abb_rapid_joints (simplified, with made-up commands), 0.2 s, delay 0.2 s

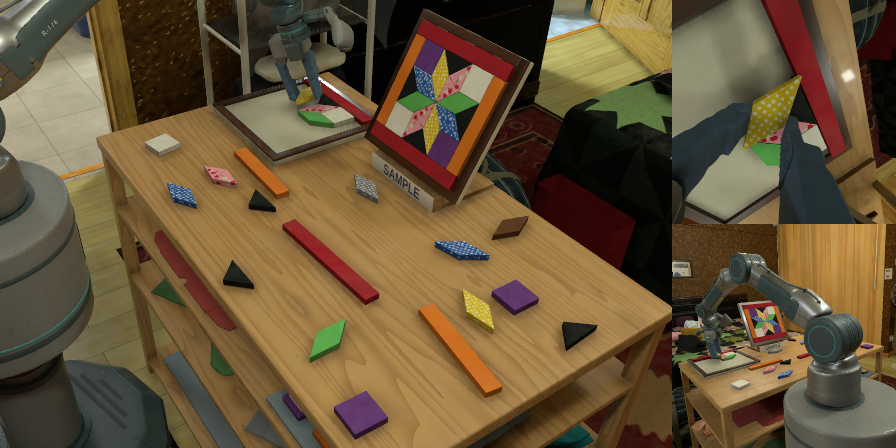R joints 5 53 67 -19 50 156, 762 -128 59, 15 -26 -95, 48 -82 31, 38. Torso joints 79. Base. Camera -348 -1160 840, 60 52 -61, 66 -75 2
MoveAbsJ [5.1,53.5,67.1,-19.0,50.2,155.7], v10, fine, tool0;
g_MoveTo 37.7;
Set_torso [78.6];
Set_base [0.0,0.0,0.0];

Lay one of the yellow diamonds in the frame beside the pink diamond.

MoveAbsJ [4.8,54.5,67.1,-20.3,49.7,157.4], v50, fine, tool0;
g_MoveTo 33.9;
